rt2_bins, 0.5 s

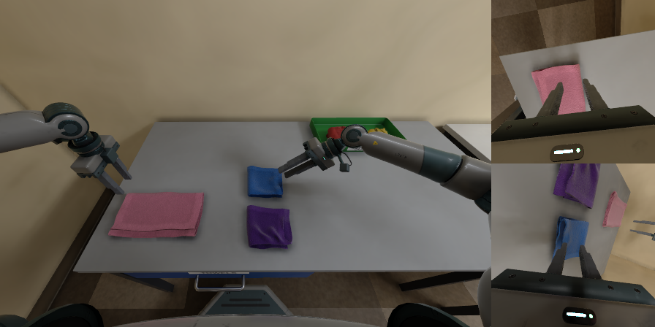R 560 -152 882, 0 73 -68, 0 68 73, 32. L 486 423 912, 0 0 -100, 100 -1 0, 51. Base. Head 0 49. Camera 133 -1 1423, 66 0 -75, 0 -100 0

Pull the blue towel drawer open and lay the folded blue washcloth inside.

0 130 160 125 67 129 128 187 128 128 128 128 128 128 154 128 128 128 128 128
